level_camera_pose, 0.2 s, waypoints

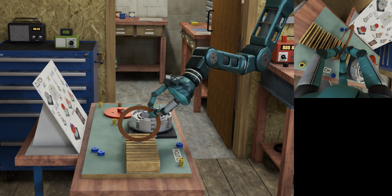R 27 424 1324, -73 68 11, -7 -23 97, 0, tips 0 -10 152, 5 3 151, -5 3 151. Base. Camera 597, 0 27 96, 100 -2 0
R507606581427568511493477597000t500500500i500500500m500500500 B500500500

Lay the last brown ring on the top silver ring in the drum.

R509598586423563512487466593040t500531478i466480466m533481467
